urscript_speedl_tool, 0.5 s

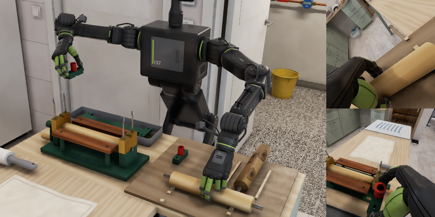R -334 528 1448, 44 87 -24, -47 0 -88, 74, tips 16 3 124, 23 92 125, 6 92 125, -10 43 56, -22 42 51. L 169 750 1000, 0 100 0, 48 0 88, 42, tips 15 -18 124, 24 -75 126, 6 -76 125, -10 -40 63, -21 -39 57. Base. Camera 1648, 1 42 91, 100 -3 0

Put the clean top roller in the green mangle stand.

speedl(in_tool([0.001, 0.001, 0.001, 0.00, 0.00, 0.00]), a=5) # right
rq_move(97) # right
set_thumb([0.000, 0.000, 0.000]) # right
set_index([0.000, 0.000, 0.000]) # right
set_middle([0.000, 0.000, 0.000]) # right
set_ring([0.000, 0.000, 0.000]) # right
set_little([0.000, 0.000, 0.000]) # right
speedl(in_tool([0.000, -0.002, -0.053, 0.00, 0.00, 0.00]), a=5) # left
rq_move(183) # left
set_thumb([0.000, -0.003, 0.000]) # left
set_index([0.000, 0.006, -0.002]) # left
set_middle([-0.001, 0.004, 0.000]) # left
set_ring([0.000, 0.000, -0.009]) # left
set_little([-0.001, 0.000, -0.006]) # left
set_base([0.000, 0.000, 0.000])
